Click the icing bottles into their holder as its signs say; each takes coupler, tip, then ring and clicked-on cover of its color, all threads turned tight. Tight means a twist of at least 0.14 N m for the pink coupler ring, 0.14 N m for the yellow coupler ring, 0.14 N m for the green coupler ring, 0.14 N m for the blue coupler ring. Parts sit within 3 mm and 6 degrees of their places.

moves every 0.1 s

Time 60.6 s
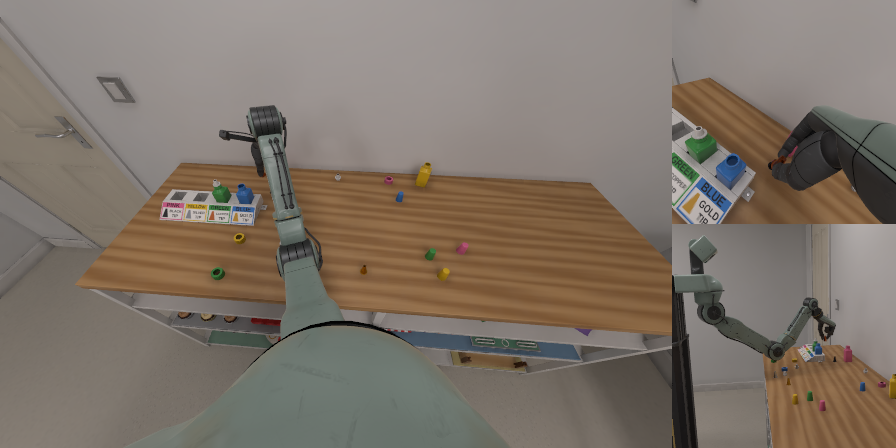C550 R432613407475597496487500599001t521543649i522572650m508554575r487552567e476619322 E505550

R446496497500491500500
R446496497501491501500
R447497497501491501500
R451499497500491501500
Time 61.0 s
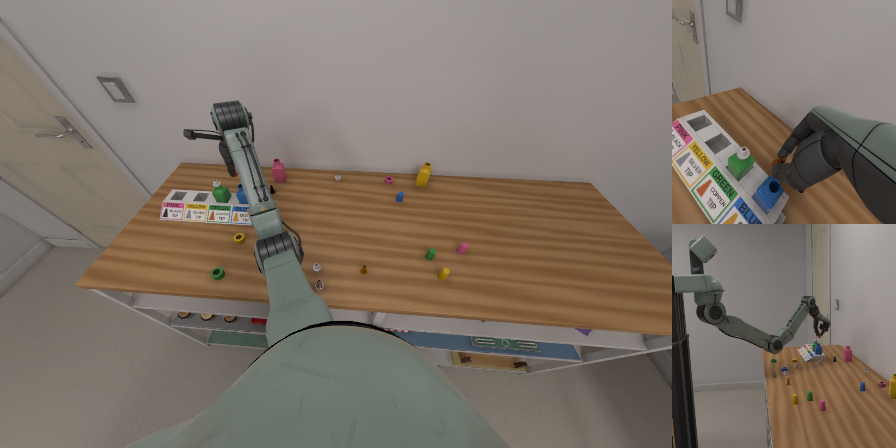C550 R408611405476597493473501596001t521543649i522572650m508554575r487552567e465612322 E505550

R456501497500492501500
R465504498501494501500t500510497
R474506499501496501500
R484507499
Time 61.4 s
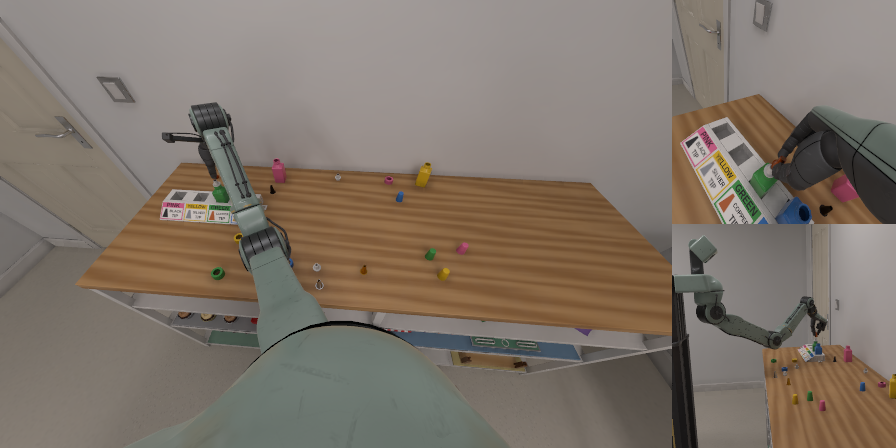C550 R393613404476597491465500593001t520543649i522572650m508554575r487552567e458608321 E505550

R493505500500499500500
R498503500
hold
R500500500501500501500
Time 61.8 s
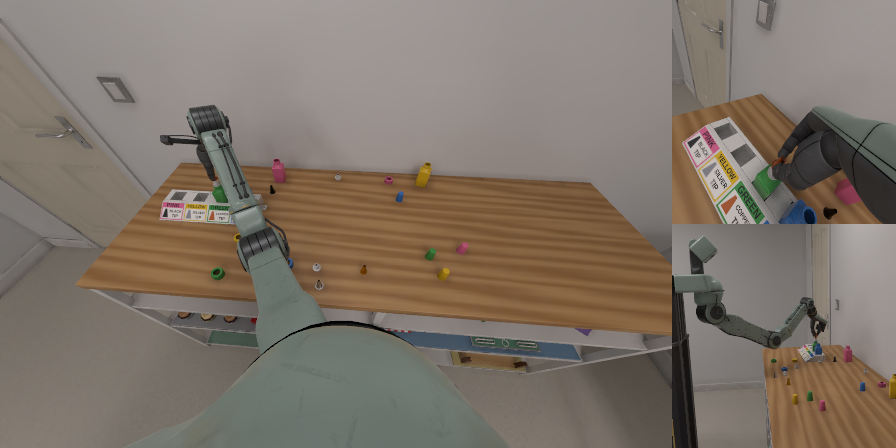C550 R392615404476597491464500593001t520543649i522572650m508554575r487552567e457608321 E505550

hold
R501500500500500500500
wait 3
R500501499
R500504499
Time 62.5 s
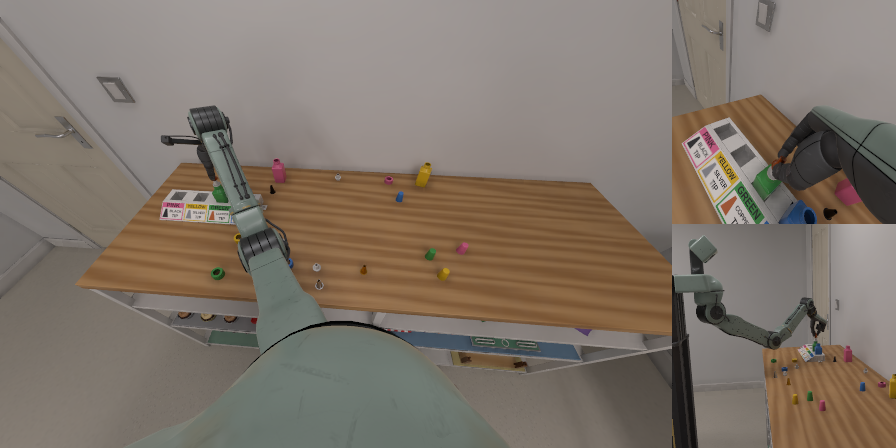C550 R392615404476597491464500593001t520543649i522572650m508554575r487552567e457608321 E505550

R500506500
R500506500
R500506500
R500506500
